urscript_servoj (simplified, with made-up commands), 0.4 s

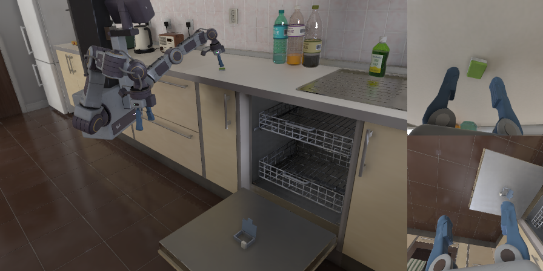R joints 161 -10 -46 88 -77 -69 33, 349 -301 928, 0 0 -100, 0 100 0, 72. L joints 143 44 -34 23 -34 -90 2, 379 615 922, 23 10 -97, -37 93 0, 46. Torso joints 209. Base. Camera 852 -1143 1316, -30 85 -43, 95 30 -7
right: servoj([2.8135, -0.1719, -0.8048, 1.5425, -1.3413, -1.2097, 0.5703])
right: rq_move(0)
left: servoj([2.4932, 0.7711, -0.5876, 0.3994, -0.6020, -1.5645, 0.0397])
left: rq_move(91)
set_torso([0.209])
set_base([0.000, 0.000, 0.0000])

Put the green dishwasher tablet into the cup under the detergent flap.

right: servoj([2.8133, -0.1712, -0.8043, 1.5417, -1.3412, -1.2099, 0.5707])
left: servoj([2.4878, 0.7711, -0.6570, 0.4732, -0.7130, -1.4616, 0.1296])
